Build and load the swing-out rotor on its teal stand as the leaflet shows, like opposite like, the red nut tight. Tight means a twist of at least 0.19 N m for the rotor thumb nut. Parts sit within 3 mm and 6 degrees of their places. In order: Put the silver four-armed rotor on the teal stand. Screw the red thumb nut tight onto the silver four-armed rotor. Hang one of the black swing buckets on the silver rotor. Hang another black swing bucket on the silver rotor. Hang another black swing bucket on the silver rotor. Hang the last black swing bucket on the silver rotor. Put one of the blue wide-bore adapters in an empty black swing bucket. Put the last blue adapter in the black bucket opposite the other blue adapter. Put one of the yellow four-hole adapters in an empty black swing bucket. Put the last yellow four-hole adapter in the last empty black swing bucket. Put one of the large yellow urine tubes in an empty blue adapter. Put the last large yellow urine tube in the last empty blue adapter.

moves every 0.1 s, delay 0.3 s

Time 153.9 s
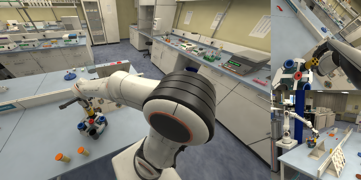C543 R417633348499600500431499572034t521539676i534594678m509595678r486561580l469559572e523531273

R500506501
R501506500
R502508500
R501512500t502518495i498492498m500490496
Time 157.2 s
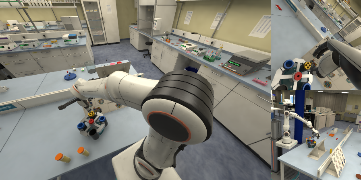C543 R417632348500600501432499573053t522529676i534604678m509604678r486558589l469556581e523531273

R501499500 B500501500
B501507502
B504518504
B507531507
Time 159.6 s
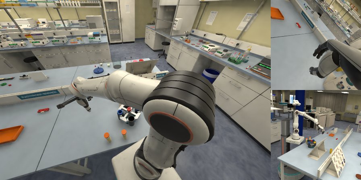C543 R417630348500600501433499574055t522529676i534604678m509604678r486557593l470555584e524531273

R517468538500515499500
R520479545500516499500
R521489548500517499500
R522496550500519499500
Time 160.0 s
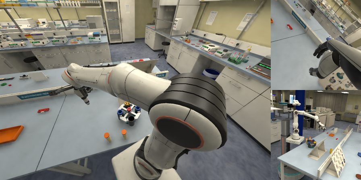C543 R420613356499600501445499583060t522526676i533607678m509607678r486557593l470555584e526531271

R522499548501519499500
R521501546501519499500
R520502545501519499500
R520502545501519499500
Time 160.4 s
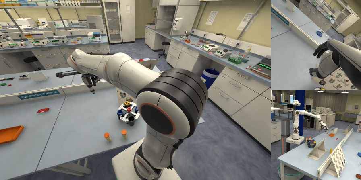C543 R429607376500600499468500595060t522526676i533607678m509607678r486557593l470555584e520531277

R520502544502519499500
R519502542502519499500
R519502542501519500500
R520501543501519499500
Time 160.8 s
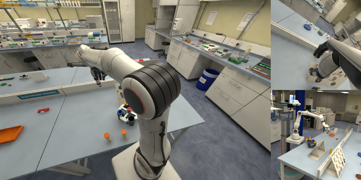C543 R438608395500600499496501600060t522526676i533607678m509607678r486557593l470555584e512532286

R520502544501519499500
R520502544501519499500
R520504544501519499500
R520508543501519499500
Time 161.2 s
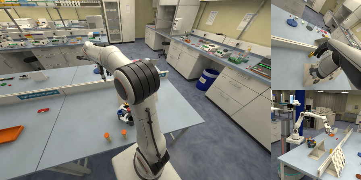C543 R446609414499600499525501597060t522526676i533607678m509607678r486557593l470555584e504537298

R520515543501519500500
R518525540501519500500
R516534536501518499500
R513543529501517499500
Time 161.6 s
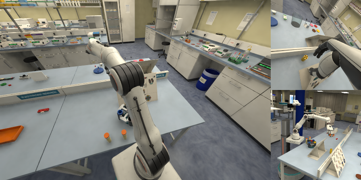C543 R454611433500600499552501586060t522526676i533607678m509607678r486557593l470555584e497546315

R511548522501516500500
R508550515501515500500
R505550510501513499500
R503545505500509499500
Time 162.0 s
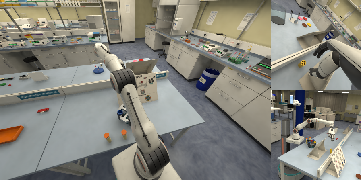C543 R461625449499600499573501568060t522526676i533607678m509607678r486557593l470555584e490562332

R502537502500506500500
R502527501
R501519499501501500500
R500508499
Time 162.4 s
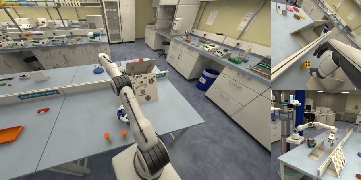C543 R463647454500600499585500552060t522526676i533607678m509607678r486557593l470555584e486577341

R500502499
hold
hold
hold
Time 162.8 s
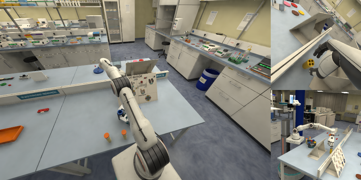C543 R463656454500600500587500550060t522526676i533607678m509607678r486557593l470555584e486580342

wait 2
R500499498
hold
R500498498
hold
R501499499
hold
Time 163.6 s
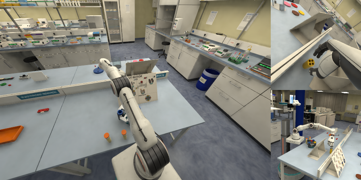C543 R463656454500600500587500550060t522526676i533607678m509607678r486557593l470555584e486579342

R502503500
R502508502
R502513503
R501515503
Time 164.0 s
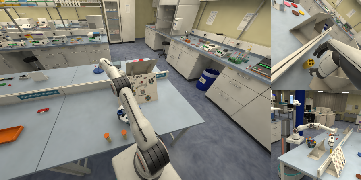C543 R463656454500600500587500550060t522526676i533607678m509607678r486557593l470555584e486579342

R501513501500501500500
R501511499
R500506499
hold
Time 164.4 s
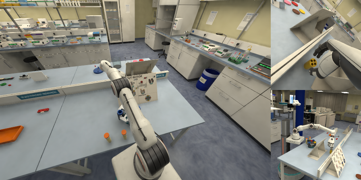C543 R464662455500600500587500550060t522526676i533607678m509607678r486557593l470555584e485582344

hold
R501499499
hold
Rt500506501i500496501m500494500
Rt500511501i500490501m500489500
Rt500512500i500489500m500488500
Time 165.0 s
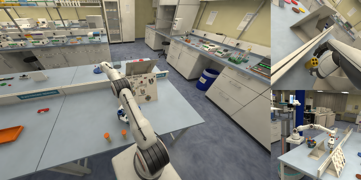C543 R463664455500600500587500549060t522526676i533607678m509607678r486557593l470555584e485584344

Rt500504499i500497499m500498499
Rt501516496i499492498m500493497r500500498l501500498
Rt502529492i499486497m499486495r500500496l501501496
Rt503537488i498481495m499481494r500500496
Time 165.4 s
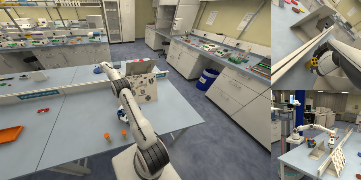C543 R463664455500600500587500549039t522536677i533597678m509596678r486557593l470555584e485584344

Ri498482495r500500496l501501496
R501497499m500482494r500500496l501501497
R501494499t503531490i498484496m500484495r500501496l501501497
R501488499t503528491i498486496m500485495r500501496l500501497
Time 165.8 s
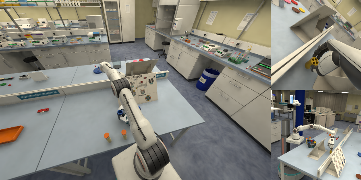C543 R463664455500600500587500549034t522540676i534595678m508595677r486557589l470556581e485584344

R501482499t503525493i498487497m499487496r500501496l500500497
R501475499t502522494i498489497m499489496r499501496l500501497
R501471499t502519495i499490498r499501496l500501497
R500472499t502517496i499491498m500490497r499501497
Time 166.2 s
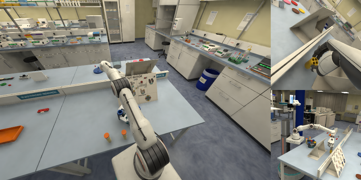C543 R464661455500600500587500549034t521540676i534594678m509595678r486558584l470558576e485583344

R500476499t502516496i499492498m500491497r500502498l500501498
R501483500t502516496m500492497l500501499
Rt501515496i499493498r500502499
R501499499
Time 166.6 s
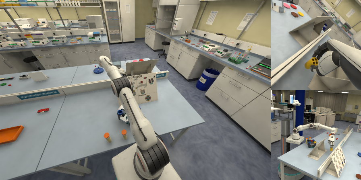C543 R463650455500600500587500549035t522539676i534595678m508595678r486559580l469559573e486581343

hold
Rt502517496i498492498
R501492498t502519495i498491498m500491497
R501482498
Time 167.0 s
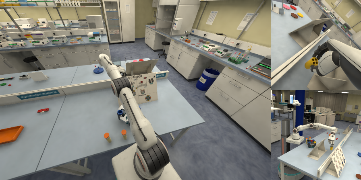C543 R464647455500600500587500549035t522539676i534595678m508595678r486561579l469560572e486581343

R501470498
R501462497
R502455494
R503450491
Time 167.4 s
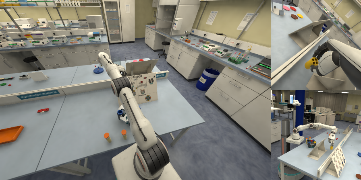C543 R464642455500600500587500549035t522539676i533595678m508595678r486561579l469560572e486580343

R504449487499499500500
R506450482
R507452477
R508455473
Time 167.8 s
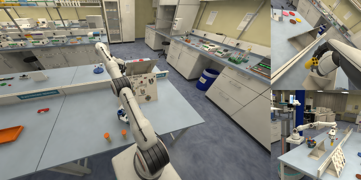C543 R464622453500600501587500549035t522539676i533595678m508595678r486561579l469560572e486580342

R509458468500501500500
R511463462500502499500
R512468457499504499500
R512474453499507499500
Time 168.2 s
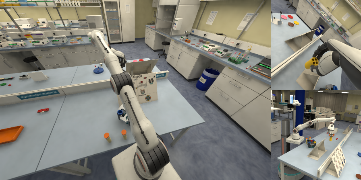C543 R466602443499600500587500550035t522539676i533595678m508595678r486561579l469560572e488569336

R514482451499511499500
R515490450498513499500
R515499449498513499500t502518495
R516506449498514499500
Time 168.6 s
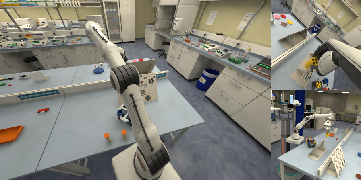C543 R471589425499600502591500542035t522539676i533595678m508595678r486561579l469560572e494551321

R517512450498516499500
R516517451498517499500
R516521452497517498500
R516524453497516498500
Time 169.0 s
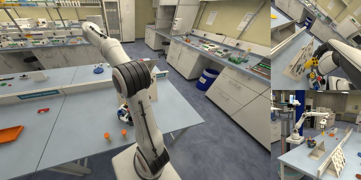C543 R477589404499600502597500523035t522539676i533595678m508595678r486561579l469560572e501540306

R515526455498516499500
R515526456498516499500
R515526456498515499500
R515527456498515499500
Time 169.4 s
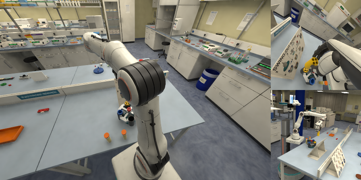C543 R483599383500600501600500499035t522539676i533595678m508595678r486561579l469560572e508535295

R515527456498513499500
R515527457497511499500
R515528457498509499500
R514529459498506500500
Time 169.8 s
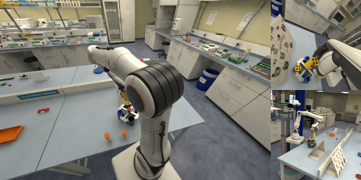C543 R489611365501600501597499477035t522539676i533595678m508595678r486561579l469560572e514532285

R513528464498504500500
R510525472
R507522480
R504517488
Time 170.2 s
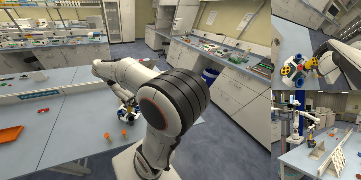C543 R494624347501600500594499466035t522539676i533595678m508595678r486561579l469560572e521531276

R502511495
R501504499
hold
hold
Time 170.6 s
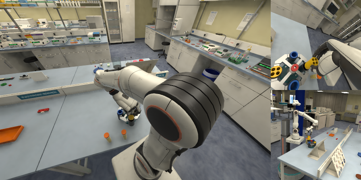C543 R497633339501600499594498465035t522539676i533595678m508595678r486561579l469560572e524531273

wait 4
R501500501
hold
hold
hold
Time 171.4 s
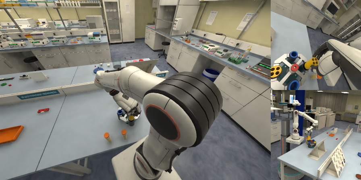C543 R497633339501600499594498465035t522539676i533595678m508595678r486561579l469560572e523531273

R499502501501500499500
R498505502
R499506501500500499500
R500506500
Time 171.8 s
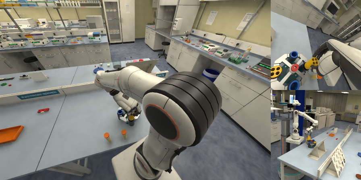C543 R497633339502600499594498465035t522539676i533595678m508595678r486561579l469560572e523531273

R501507500
R501508500
R500512500
R500517500
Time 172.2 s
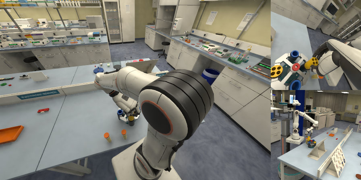C543 R496636340503600499594497465035t522539676i533595678m508595678r486561579l469560572e522531275

R500521500
R501522500
R500519499t501518496i499490497
R500516499
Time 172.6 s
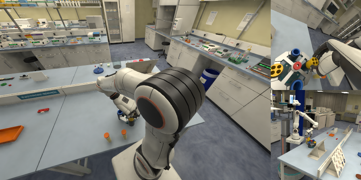C543 R496643340503600499594497465035t522539676i533595678m508595678r486561579l469560572e520531277

R500511500
R501507500
R501504500
R500503500t502517496i498491498m501492497
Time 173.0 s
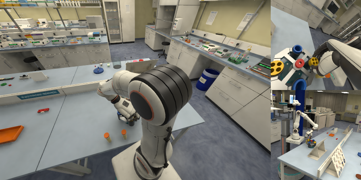C543 R496652340503600499594497465034t521539676i534594678m508595677r486561579l469560572e516531281

R500501500
hold
Rt502516496i498492498m500492498
hold
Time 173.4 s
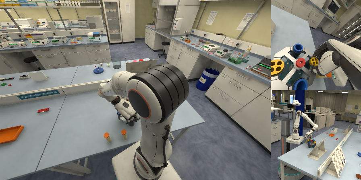C543 R496654340503600499594497465035t521539676i534594678m509595677r486561579l469560572e515532282

Rt502515496
Ri499492498
Rt501511497i499494498m500494498
Rt500504499i500498499m500498499
R501499500t500499500i500501500m500501500
R501498500t500499500i500501500m500501500
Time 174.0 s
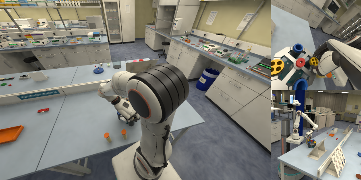C543 R496654340503600499594497465035t521539676i533594678m509595678r486561579l469560572e515532282

R500496500t500498500i499502500m500502500
R500489499t500498500i499502500m500502500
R499482495t500494500i500506500m500506500r500499502l500499502
R493483482t500493500i501507500m500506500
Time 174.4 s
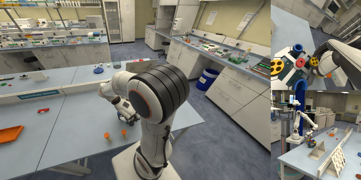C543 R496653340503600499594497465039t521537676i533596678m509597678r486561579l469560572e515531282

R488488468500501501500i501505500m500505500r500497508l501497507
R485492460r500498506l502496506
R484494458500502502500r500496506l501498507
R485498463r500498505l501499505
